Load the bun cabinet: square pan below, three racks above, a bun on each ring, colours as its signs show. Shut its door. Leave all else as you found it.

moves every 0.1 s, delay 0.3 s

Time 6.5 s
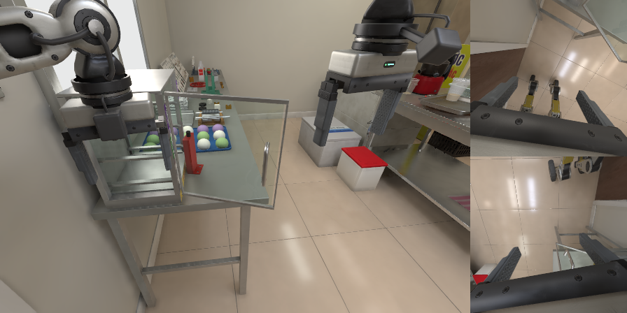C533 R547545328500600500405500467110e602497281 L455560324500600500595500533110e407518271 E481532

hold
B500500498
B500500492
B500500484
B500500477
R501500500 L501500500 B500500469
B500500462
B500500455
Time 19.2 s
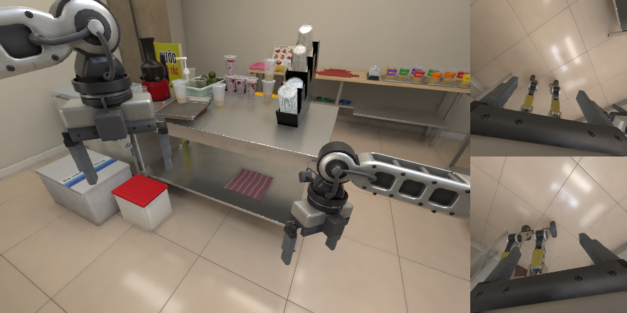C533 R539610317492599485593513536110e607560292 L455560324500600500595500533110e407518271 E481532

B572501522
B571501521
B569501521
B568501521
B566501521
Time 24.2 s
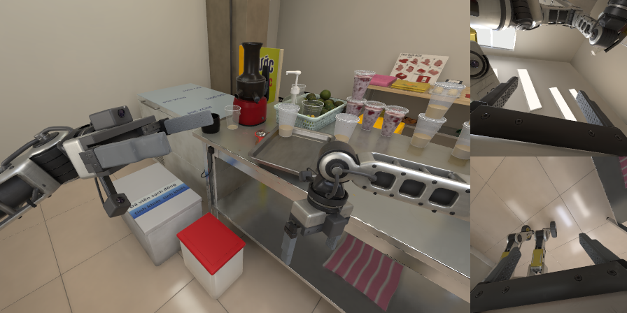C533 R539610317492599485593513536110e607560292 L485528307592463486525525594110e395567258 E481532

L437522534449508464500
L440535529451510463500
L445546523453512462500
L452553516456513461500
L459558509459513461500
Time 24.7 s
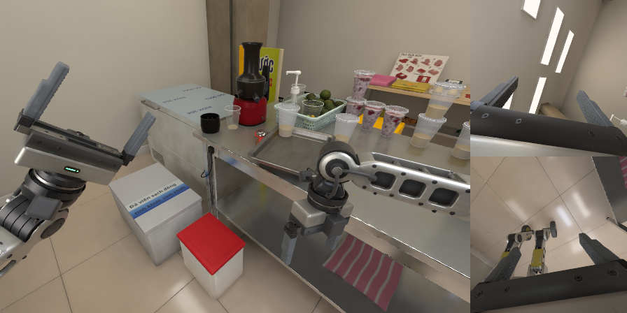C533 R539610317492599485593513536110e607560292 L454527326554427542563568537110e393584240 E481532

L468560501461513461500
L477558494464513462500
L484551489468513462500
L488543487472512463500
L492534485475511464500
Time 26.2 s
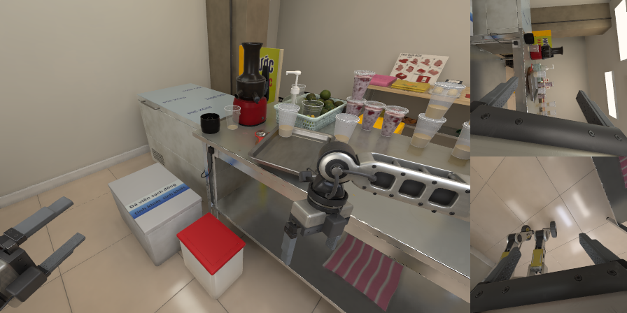C533 R539610317492599485593513536110e607560292 L424584318537497593522403488110e393590196 E481532

L501500497497502494500
L501500499
hold
hold
hold
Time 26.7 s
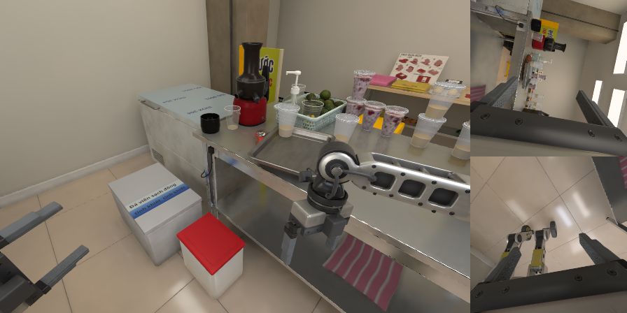C533 R539610317492599485593513536110e607560292 L425584314543499590500400499110e393589193 E481532

Le505505499
Le513513499
L500500500e520519500
Le524522502
Le528523503
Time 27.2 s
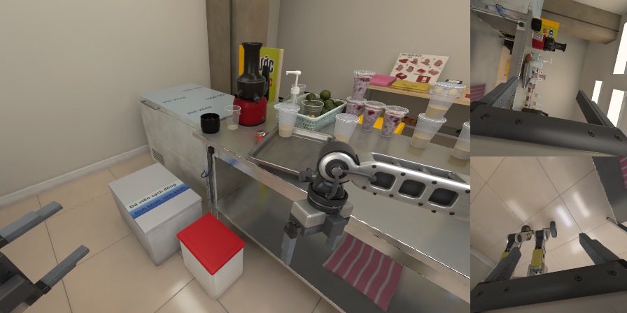C533 R539610317492599485593513536110e607560291 L426584314543499590500400499110e393590193 E481532

Le531523506
Le532522508
L500500500e533521510
Le525514509
hold
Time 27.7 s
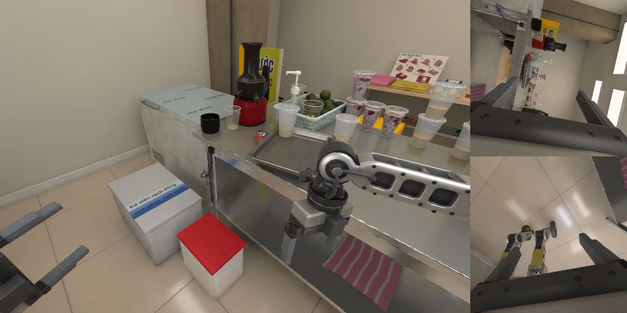C533 R539610317492599485593513536110e607560292 L425584314543499590500400499110e407601194 E481532

hold
hold
hold
B502500503
B503500508
B505500513
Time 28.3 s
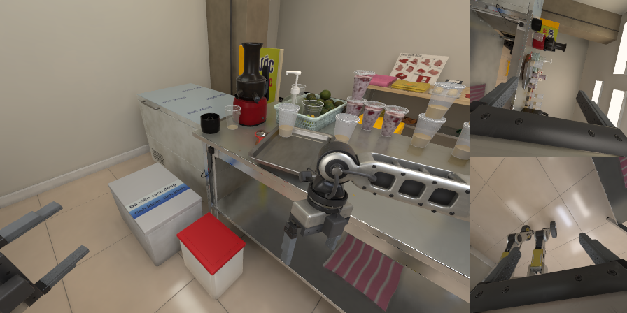C533 R539610317492599485593513536110e607560292 L425584314543499590500400499110e417607198 E481532

B507500517
B509500521
L499501500 B511500525
B513500529
R499500500 B514501533
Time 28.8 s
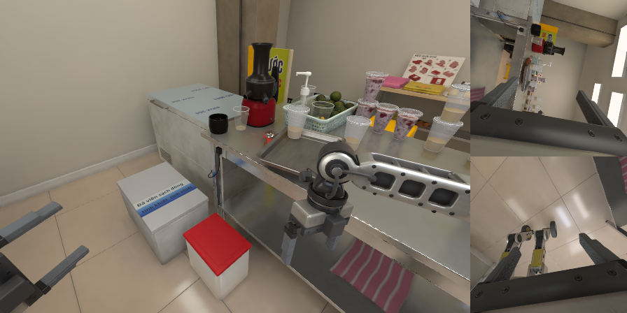C533 R539610317492599485593513536110e608560290 L425584314543499590500400499110e417607198 E481532

B516501538
B517501542
B519501545
B521501549
B522501553
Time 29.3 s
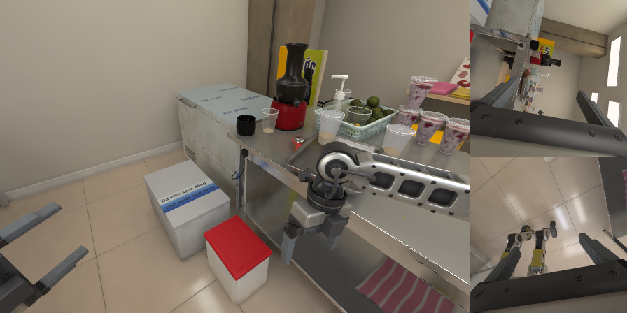C533 R539610317492599485593513536110e609560289 L425584314543499590500400499110e417607198 E481532

L499500500 B523501556
B525501559
B527501563
R499500501 B528502566
B529502569
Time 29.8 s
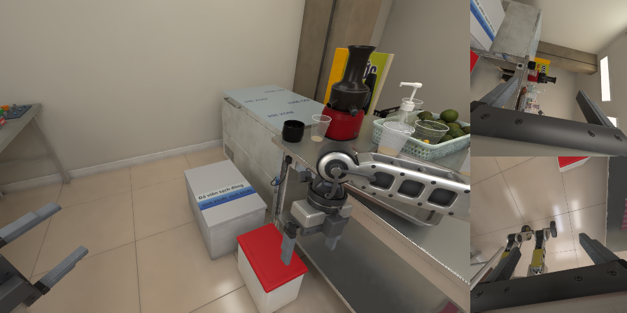C533 R539610317492599485593513536110e609560288 L425584314543499590500400499110e417607198 E481532

B530502571
L500500500500499500500 B531502573
B531502576
B532502578
B533503580
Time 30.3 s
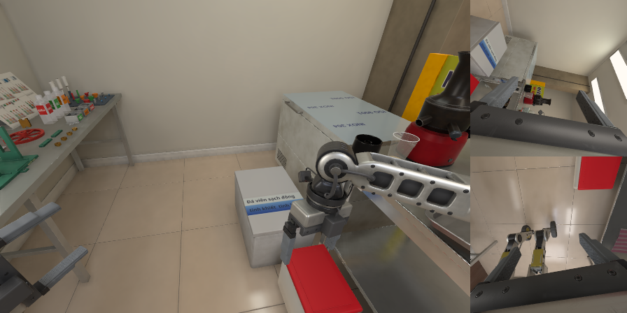C533 R539610318492599485593513536110e609560287 L425584314543499590500400499110e417607198 E481532

B535503581
B535503583
B535502584
B535503585
B536503585
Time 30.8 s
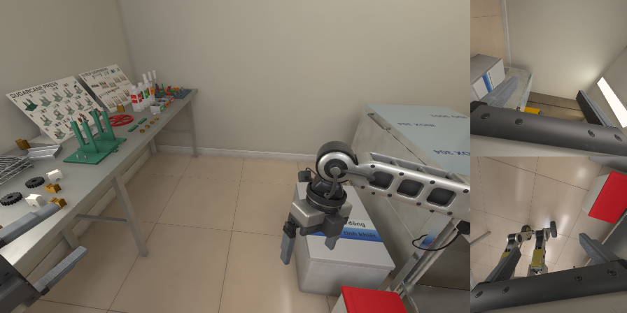C533 R539610318492599485593513536110e610560287 L425584314542499591500400499110e417607198 E481532

B536503586
B536503586
B536503586
B536502586
B536502586
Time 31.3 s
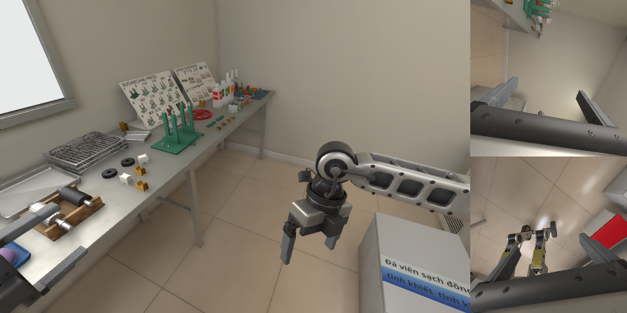C533 R539610318492599485593513536110e610560286 L425584314542499591500400499110e417607198 E481532

B536503585
B535503584
B535503583
B534503581
B533502580
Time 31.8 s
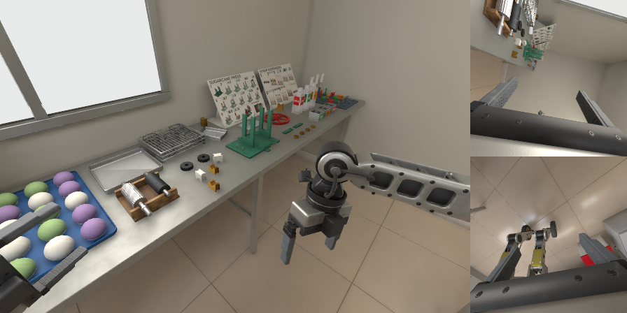C533 R539610318492599485593513536110e610560287 L425584314542499591500400499110e417607198 E481532

B533502578
B532502576
B531502574
B530502572
B529502569
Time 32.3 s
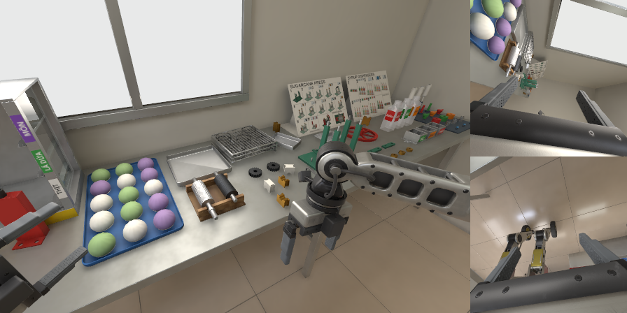C533 R539610318492599485593513536110e609560287 L425584314542499591500400499110e417607198 E481532

B528502566
B527501563
B525501560
B524501557
B522501554
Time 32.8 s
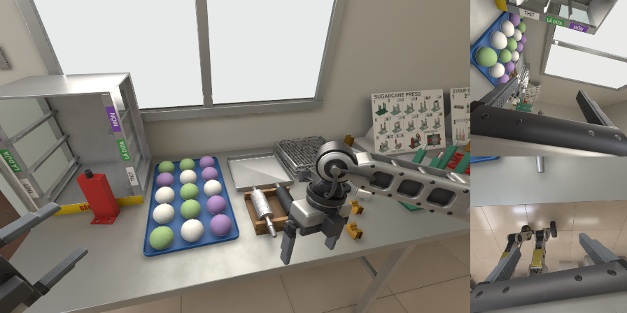C533 R539610318492599485593513536110e609560288 L425584314542499591500400499110e417607198 E481532

B521501550
B519501546
B518501542
B516501538
R501500500 B515500534
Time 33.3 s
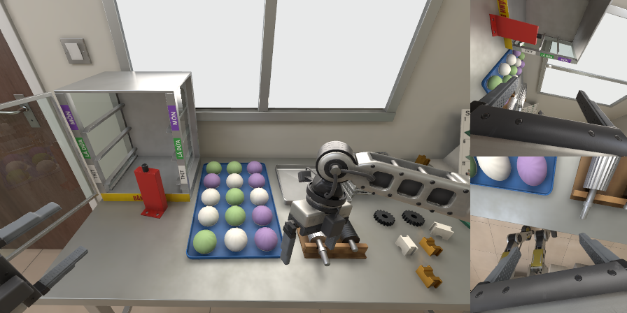C533 R539610318492599485593513536110e608560289 L425584314542499591500400499110e417607198 E481532

L501500500 B513500530
B511500526
B509501522
R500500499 B507500518
L501500501500501500500 B505500513
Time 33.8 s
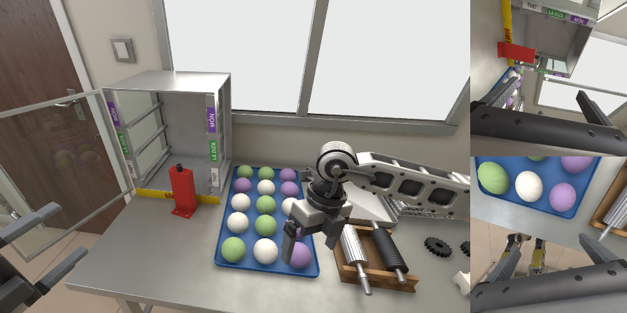C533 R539610318492599485593513536110e608560290 L425584314542499591500400499110e417607197 E481532

B503500508
R501500500 B502500504
hold
hold
hold
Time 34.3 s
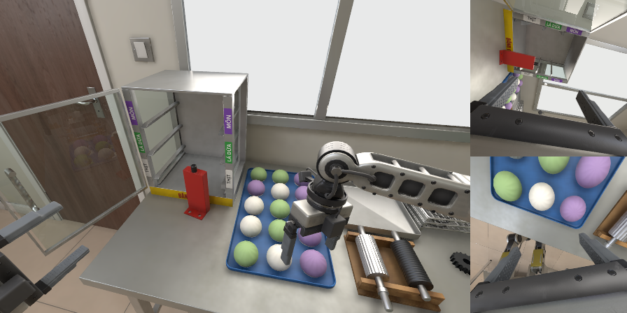C533 R539610317492599485593513536110e607560291 L426584314543499590500400499110e417607198 E481532

hold
E496502
E481510
E463520
E455524
E466518
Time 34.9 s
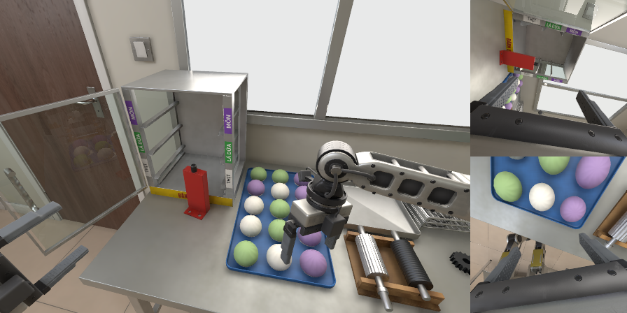C533 R538610318492599485592513536110e607560293 L425584313542499591500400499110e417607197 E480533

hold
hold
hold
hold
hold
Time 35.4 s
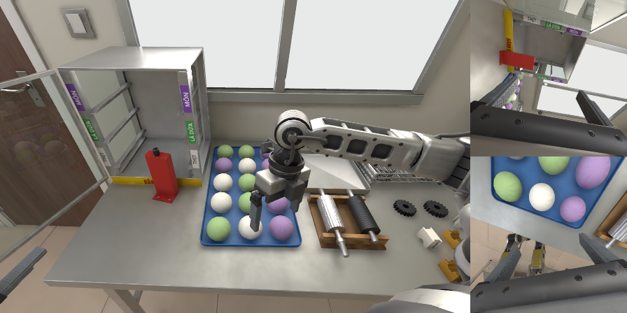C538 R522608324495599484585513552110e594558310 L411582300526499597500400499110e424605184 E470538

hold
B501500500
B509500496
B524500490
B539499485
B548499482
B547499482
B538500485
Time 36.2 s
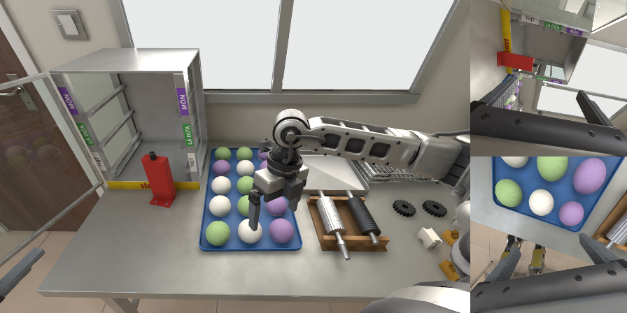C538 R522607324494599484584513552110e594558310 L411581300526499597500400499110e425605182 E470538

B523500490
hold
hold
hold
hold
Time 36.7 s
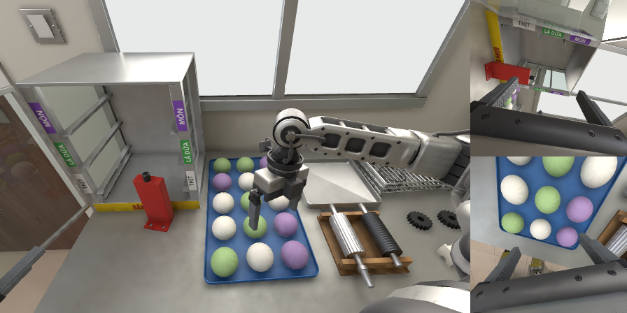C538 R522608323495599484584513552110e594557310 L411582299526499597500400499110e424605182 E470538

hold
hold
hold
R500504500e500504500 L500504500e500504500
R500512500e500512500 L500512500e500512500
R500519500e500519500 L500519500e500519500
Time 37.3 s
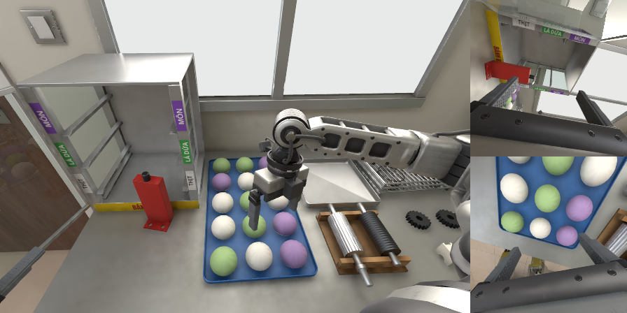C538 R522608324495599484584513552110e593557311 L411582299526499597500400499110e424605183 E470538

R500521500e500521500 L500521500e500521500
R500519500e500520500 L500519500e499520500
R500513500e500514500 L500513500e499514500
hold
hold
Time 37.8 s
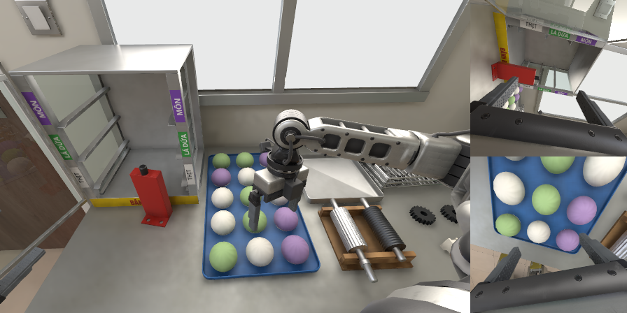C538 R522608324495599484584513552110e594558311 L411582299526499597500400499110e424605183 E470538

hold
hold
hold
L503501503500501504500
L507503507500501509500
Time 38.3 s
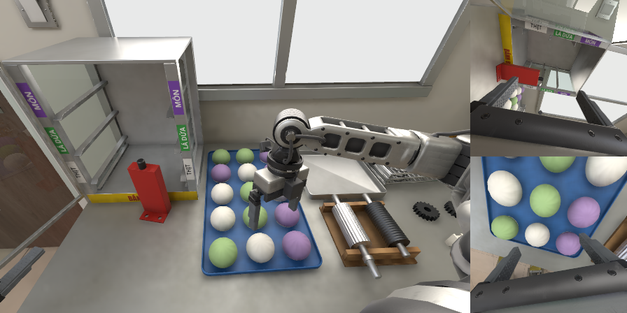C538 R522608324495599484584513552110e594557311 L411582299526499597500400499110e424605183 E470538

L511504513501502516500
L516505519501503523497
L520507523501504529500
L522508525501505532500
L523509526501505533500
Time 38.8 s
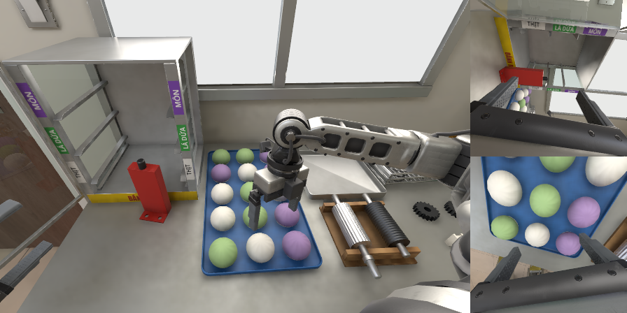C538 R522608324495599484584513552110e593557311 L415583304528503596519402498110e422605186 E470538

L522509527501504534500
L522509527502504534500
L522509527501505534496
L522509527501505533500
L521507526501505533500
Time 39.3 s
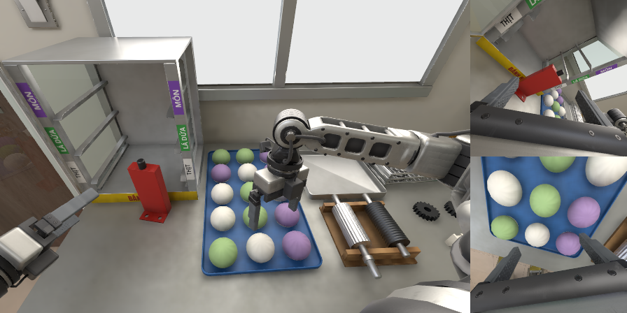C538 R522608324495599484584513552110e594558311 L427588318529519594572431491107e417604198 E470538

L519507523501504530500
L516506520501503525500
L512505515501502518500
L507502509500502512500
L503501504500501506500
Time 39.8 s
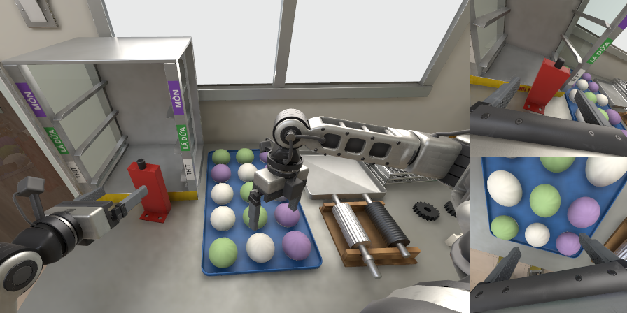C538 R522608324495599484584513552110e593558311 L438592332522532592597484483103e416603214 E470538

hold
hold
hold
L501501504
L502503509
L503506516
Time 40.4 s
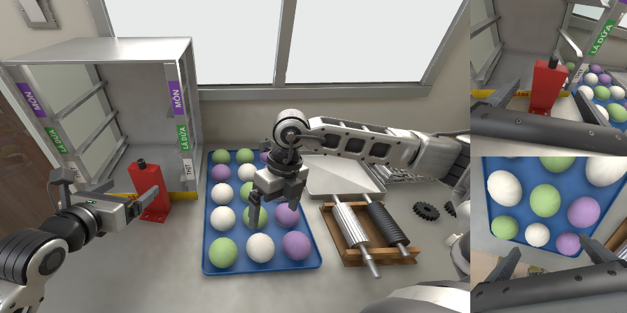C538 R522608324495599484584513552110e594558311 L441593336518534592598500480103e418602220 E470538

L504508521
L505509524
L504508523
L503506517
L502504511
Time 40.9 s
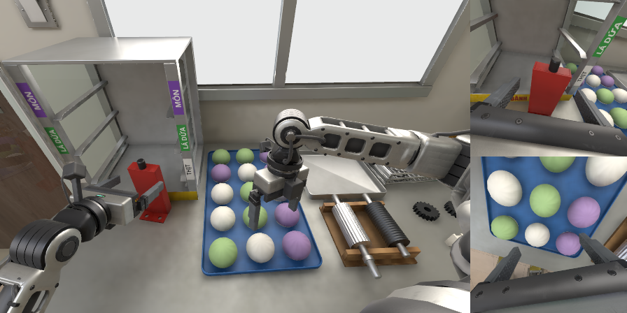C538 R522608324495599484584513552110e594557311 L442595342518534592598500481103e420602225 E470538

L501502506
hold
hold
L500500499500500500460
L500500499500500500460
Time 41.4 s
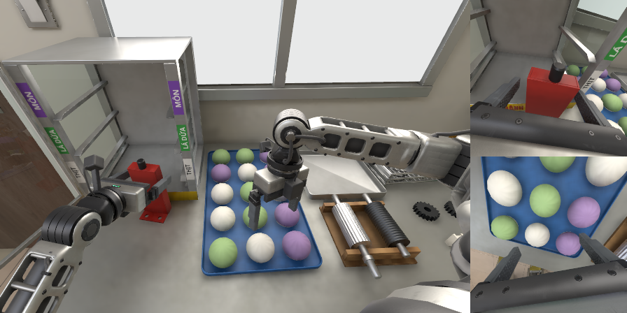C538 R522608324495599484584513552110e594557311 L444598350518534592598500480103e422600232 E470538

L500500500500500500460
L500500500500500500460
L500500500500500500490
L500497500500500500490
L500493499500500500490
